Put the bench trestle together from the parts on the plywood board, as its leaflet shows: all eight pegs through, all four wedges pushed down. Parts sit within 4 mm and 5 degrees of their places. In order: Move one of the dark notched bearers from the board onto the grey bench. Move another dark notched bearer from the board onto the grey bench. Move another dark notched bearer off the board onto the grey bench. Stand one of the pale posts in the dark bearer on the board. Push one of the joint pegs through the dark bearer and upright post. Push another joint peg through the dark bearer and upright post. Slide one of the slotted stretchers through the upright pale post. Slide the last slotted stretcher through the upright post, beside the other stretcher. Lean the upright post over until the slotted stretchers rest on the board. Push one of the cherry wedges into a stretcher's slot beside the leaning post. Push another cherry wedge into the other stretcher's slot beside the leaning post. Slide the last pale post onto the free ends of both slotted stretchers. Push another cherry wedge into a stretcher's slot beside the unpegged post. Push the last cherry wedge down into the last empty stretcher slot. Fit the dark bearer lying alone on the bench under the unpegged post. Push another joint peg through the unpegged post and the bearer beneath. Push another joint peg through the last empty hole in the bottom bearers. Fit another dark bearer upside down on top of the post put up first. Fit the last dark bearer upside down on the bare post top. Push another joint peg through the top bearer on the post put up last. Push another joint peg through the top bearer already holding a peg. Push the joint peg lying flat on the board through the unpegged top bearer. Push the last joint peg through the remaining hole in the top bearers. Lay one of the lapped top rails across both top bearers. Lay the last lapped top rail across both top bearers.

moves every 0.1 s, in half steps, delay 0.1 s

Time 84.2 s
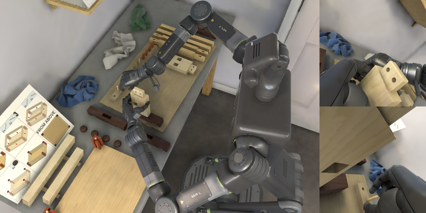C556 R447783469465591524411476462009t515529624i516564625m506543574r490540566l479539560e539705508 L468766439547527584587501451074t516497625i522408625m505408625r489408622l472410609e502766318

R465502520553466506500e479508483
R465500518548468505500e481502483
R471504518544472505500e483506485
R475500514536476504500e487506489 L500506498
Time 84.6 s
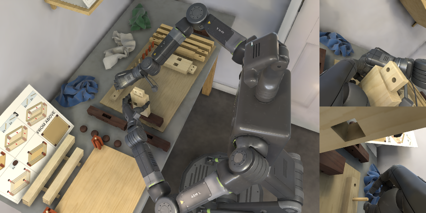C556 R440783474454577544423490437009t515529624i516564625m506543574r490540566l479539560e535706505 L468766439547527584587501451074t516497625i522408625m505408625r489408622l472410609e502766318

R483500509528482502500e491508493
R490500507516490501500e496504496
R498498500506496502500
hold
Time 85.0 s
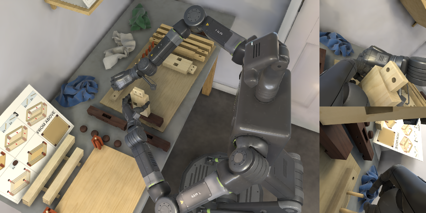C556 R436783476448569551430500429009t515529624i516564625m506543574r490540566l479539560e534707504 L468766439547527584587500451074t516497625i522408625m505408625r489408622l472410609e502765318

hold
hold
R500504500
R500510500
R502520500
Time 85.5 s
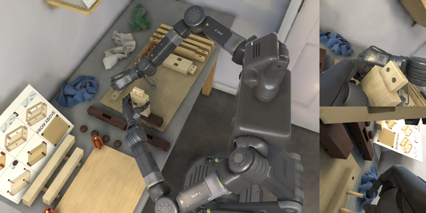C556 R436784476448569551430500429009t515529624i516564625m506543574r490540566l479539560e534708504 L468766439547527584587500451074t516497625i522408625m505408625r489408622l472410609e502765318

R502524498
R502524500
R500516498
hold
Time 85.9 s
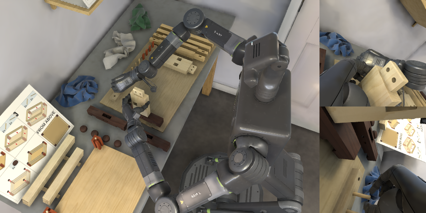C556 R436788476448569551430500429009t515529624i516564625m506543574r490540566l479539560e534712504 L468766439547527584587500451074t516497625i522408625m505408625r489408622l472410609e502765318

hold
R502498500
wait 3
Rt500503500i500499500
Rt500505500i500497500
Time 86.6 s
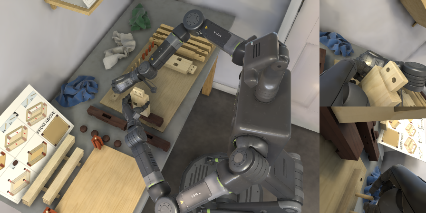C556 R436789476448569551430500428009t515530624i516564625m506543574r490540566l479539560e534713504 L468766439547527584587500451074t516497625i522408625m505408625r489408622l472410609e502765318

Rt500505500
Rt500505500i500496500
Rt500505500i500496500
Rt500505500i500496500
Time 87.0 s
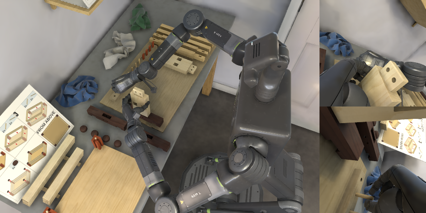C556 R436789476448569551430500429000t515536625i516560625m506543574r490540566l479539560e534713504 L468766439547527584587500451074t516497625i522408625m505408625r489408622l472410609e502765318

Rt500505500i500496500
Rt500501500i500499500
Rt501505498i501495498m500500499r500500499l500500499
Rt501508497i501492497m500500497r500500497l501500497
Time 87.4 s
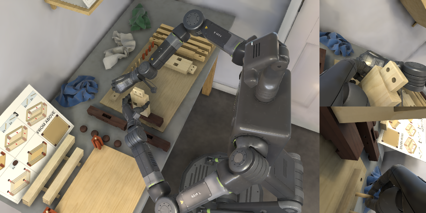C556 R436789476448569551430500429000t515538625i516558625m506543574r490540566l479539559e534713504 L468766439547527584587500451074t516497625i522408625m505408625r489408622l472410609e502765318

hold
Rt500509497i501492498m500500497r500500497l501500497
Rm500500497r500500497l501500497
Rt501508497m500500497r500500497
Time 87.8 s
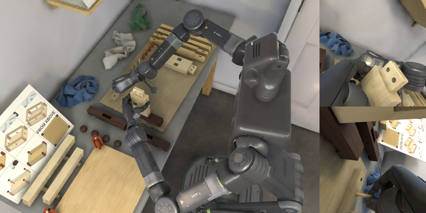C556 R436789476448569551430500429000t515539624i516558625m507543570r490540562l480539556e534713504 L468766439547527584587500451074t516497625i522408625m505408625r489408622l472410609e502765318

Rt501505498i501495498m500500497r500500497l500500498
Rt501503499i501496499m500500497r500501498l500501499
R500496500
R500490498i500497499m500501500r499502500l500501500
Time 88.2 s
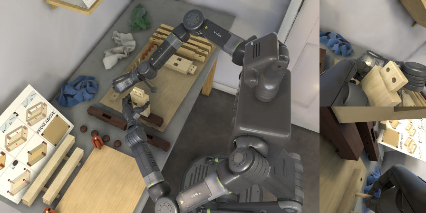C556 R436789476448569551430500429000t515538624i516558626m507544566r491540559l479540554e534712504 L468766439547527584587500451074t516497625i522408625m505408625r489408622l472410609e502765318

R500480498m500500501l500501501
R500470498
R502462498498502500500
R506458498496502500500
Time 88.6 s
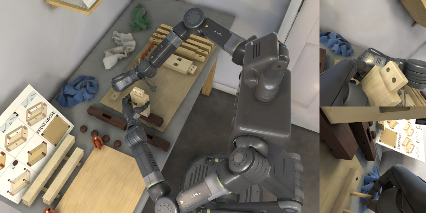C556 R436784476448569551430499429000t515538624i516558625m507544567r490542560l479541554e534709504 L468766439547527584587500451074t516497625i522408625m505408625r489408622l472410609e502765318

R514460499488506501500
R526468498478512501500
R540480499464520500500e542502535
R552488498454524501500
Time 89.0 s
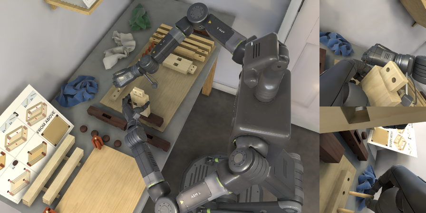C556 R441778475451575544425490435000t515538624i516558625m507544567r490542560l479541554e539707509 L468766439547527584587500451074t516497625i522408625m505408625r489408622l472410609e502765318

R560494500446528502500
R564498502444530500500
R564496502444530500500
R564496500444528502500t500506498i501495498
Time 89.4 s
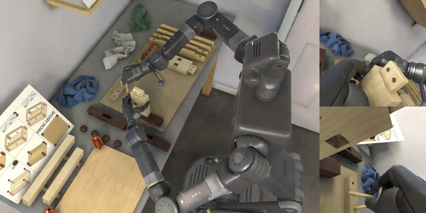C556 R452778475457587526415471455000t515538624i516558625m507544567r490542560l479541554e549712516 L468766439547527584587500451074t516497625i522408625m505408625r489408622l472410609e502765318

R564498500444528502500
R564500502444530502500t500507498i501494498m500501499r500500499l500500499e574534527
R564500500444530500500t501507498i501493498m500501498r500501498l500500498
R564502500444528500500t501505499i501496499
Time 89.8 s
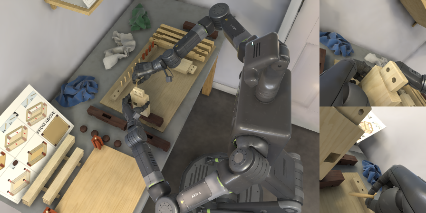C556 R466778474459591496409459491000t515539624i516557625m507545566r490542559l478541553e568721524 L468766439547527584587500451074t516497625i522408625m505408625r489408622l472410609e502766318

R564500500444528502500t500504499i500497499m500499500r500501500l501500500
R566502500444530502500m500499501r500499501l501500501
R566502498442530500500r500499502
R566502500442528500500t501504499m500500501l500500501
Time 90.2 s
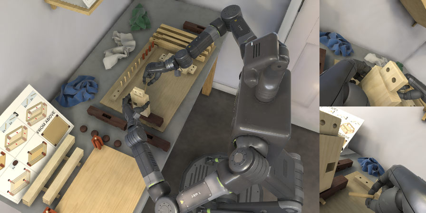C556 R479778473455584471411461525000t515539624i516558625m507544567r490542559l479541554e583726526 L468766439547527584587500451074t516497625i522408625m505408625r489408622l472410609e502766318

R560506498446526502500
R552512494454524501500
R538520491464518500500
R521526489476512500500
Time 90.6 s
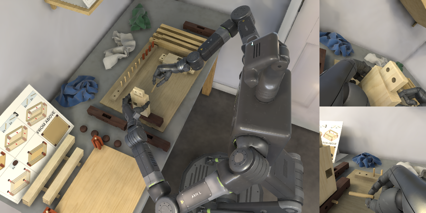C556 R488780472449573455417471548000t515539624i516558625m507544567r490541560l478541554e592727526 L468766439547527584587500451074t516497625i522408625m505408625r489408622l472410609e502766318

R507526487488506499500
R499520490
R498512494
R498506496500500500500 L502508498
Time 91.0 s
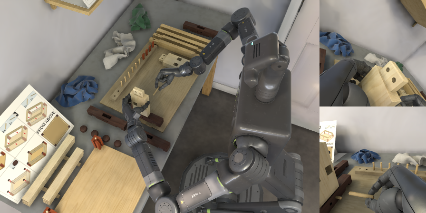C556 R490784470447569451419476553000t515539624i516558625m507544567r490541560l478541554e593729526 L468766439547527584587500451074t516497625i522408625m505408625r489408622l472410609e502766318

hold
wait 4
R498498500
hold
Lt495467496i498519500
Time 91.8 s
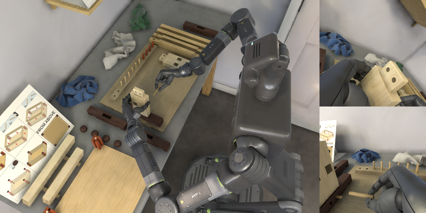C556 R490785470447569451419476553000t515539624i516558625m507544567r490541560l478541554e592730526 L468766439547527584587501451074t516497625i522408625m505408625r489408622l472410609e502766318

hold
R500500498
hold
R498502494e492498501
R495506490
R489512483
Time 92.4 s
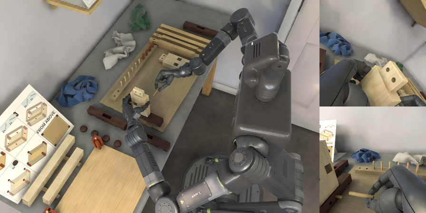C556 R489785470447569451419475553000t515539624i516558625m507544567r490541560l478541554e591730526 L468766439547527584587501451074t516497625i521408625m505408625r488408622l472410609e502766318

R486522475
R482526469
R480530465
R480530465
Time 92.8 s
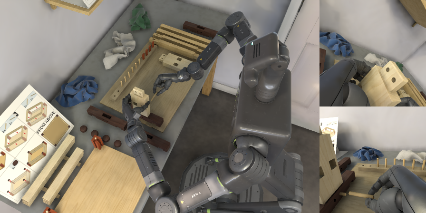C556 R486790465447569451419476553000t515539624i516558625m507544567r490541560l478541554e585736524 L468766439547527584587501451074t516497625i521408625m505408625r488408622l472410609e502766318

R479530463
R480530467
R482526467500498500500
R486522475
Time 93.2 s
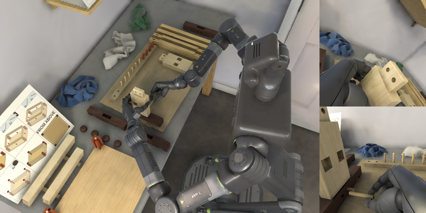C556 R482796458447569450419476553000t515539624i516558625m507544567r490541560l478541554e579743521 L468766439547527584587501451074t516497625i521408625m505408625r488408622l472410609e502766318

R491514483e480510493
R495506490
R498500494
hold
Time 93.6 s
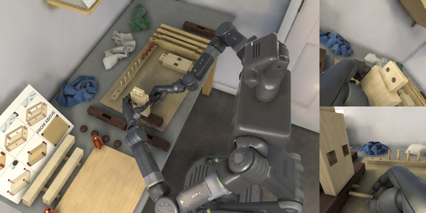C556 R481798456447569450418476553000t515539624i516558625m507544567r490541560l478541554e576744520 L468766439547527584587501451074t516497625i521408625m505408625r488408622l472410609e502766318

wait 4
R498498498
R498498496
hold
R498498496
R498498494
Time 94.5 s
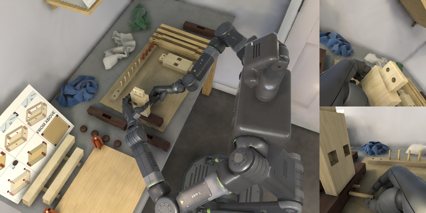C556 R481798455447569450418476553000t515539624i516558625m507544567r490541560l478541554e576745520 L468766439547527584587501451074t516497625i521408625m505408625r488408622l472410609e502766318

R498498494
R498498494
hold
R498498494
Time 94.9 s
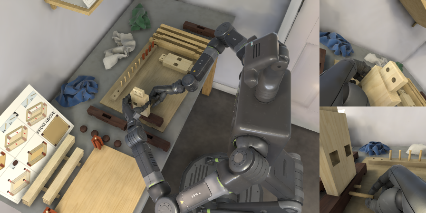C556 R481798454447569450418476553000t515539624i516558625m507544567r490541560l478541554e575745520 L468766439547527584587501451074t516497625i521408625m505408625r488408622l472410609e502766318

R495500492
R493500488
R493498488
R493498488
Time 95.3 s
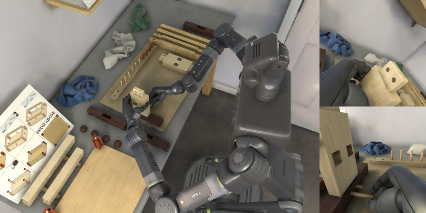C556 R480798453447569450418476553000t515539624i516558625m507544567r490541560l478541554e574746519 L468766439547527584587501451074t516497625i521408625m505408625r488408622l472410609e502766318

R495498490
R495500488
R493498488
R493500488
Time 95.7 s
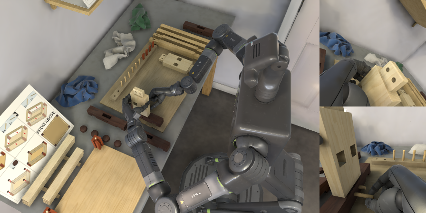C556 R479798451447569450418476553000t515539624i516558625m507544567r490541560l478541554e572747518 L468766439547527584587501451074t516497625i521408625m505408625r488408622l472410609e502766318

R493498490
R495500488
R493498488
R493498488
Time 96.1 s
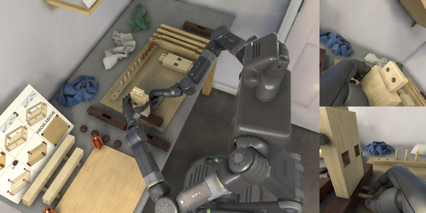C556 R477798449447569450418476553000t515539624i516558625m507544567r490541560l478541554e570748517 L468766439547527584587501451074t516497625i521408625m505408625r488408622l472410609e502766318

R493498488
R493498488
R493500488
R495498488
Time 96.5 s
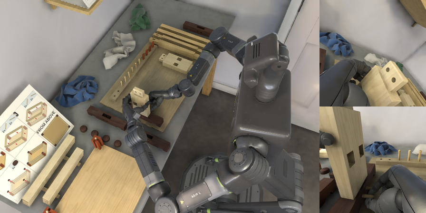C556 R476798447447569450418476553000t515539624i516558625m507544567r490541560l478541554e568749516 L468766439547527584587501451074t516497625i521408625m505408625r488408622l472410609e502766318

R495498490
hold
hold
hold
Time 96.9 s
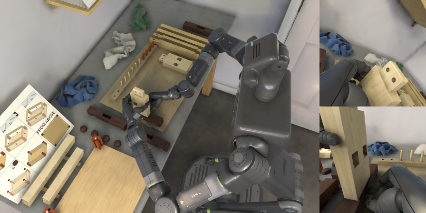C556 R475798446447569450418476553000t515539624i516558625m507544567r490541560l478541554e567750515 L468766439547527584587501451074t516497625i521408625m505408625r488408622l472410609e502766318

Rt501502500i500498500
Rt500499500i500499500
Ri500501500
R500500498t500498500i500502500
Rt500498500i500503500
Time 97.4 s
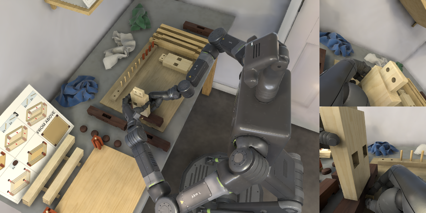C556 R475798446447569450418476553000t514537625i516559625m507544567r490541560l478541554e567750515 L468766439547527584587501451074t516497625i521408625m505408625r488408622l472410609e502766318

hold
Ri500500499
Rt501498500i500498500
hold
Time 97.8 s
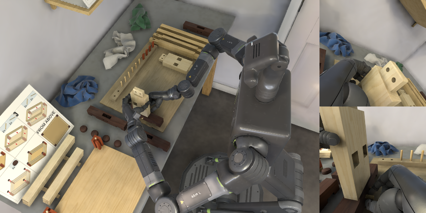C556 R475798446447569450418476553001t514536625i516560625m507544567r490541560l478541554e567750515 L468766439547527584587501451074t516497625i521408625m505408625r488408622l472410609e502766318

hold
R502498502
R505498508
R509498515t501498500m500500501r500500501
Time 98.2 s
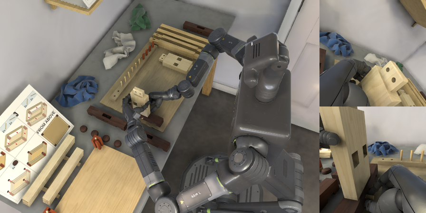C556 R476798446447569450418476552002t515535624i516559625m507544567r490541560l478541554e568750516 L468766439547527584587501451074t516497625i521408625m505408625r488408622l472410609e502766318

R511498521500500498500t500498500i500501500m500499503r500500502l500500502
R507498522495500492500m500500505l500500503e511476513
R499498520491500485500i500502500m499500505r500500502l500500502e499468512
R491498515489500479500m499500502r500500502l500500502
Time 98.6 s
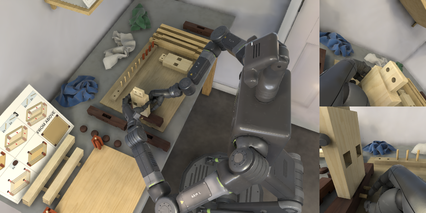C556 R477798450450570449418479553004t515533624i516560625m507543571r490541562l478540557e570746518 L468766439547527584587501451074t516497625i521408625m505408625r488408622l472410609e502765318

R485496511486500475500m500500502r500500502
R484494505486500477500m500500501r500500502
R486494499491500483500i499500500
R489498491r500499501l501499501
